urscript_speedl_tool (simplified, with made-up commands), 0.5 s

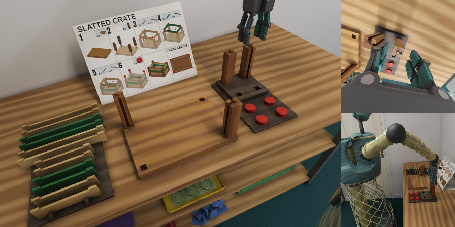R 248 360 709, -1 100 0, 92 0 39, 54. Base. Camera 1361, -6 71 70, 100 9 0

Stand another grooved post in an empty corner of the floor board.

speedl(in_tool([0.001, -0.001, 0.068, 0.00, 0.00, 0.00]), a=5)
rq_move(131)
set_base([0.000, 0.000, 0.000])
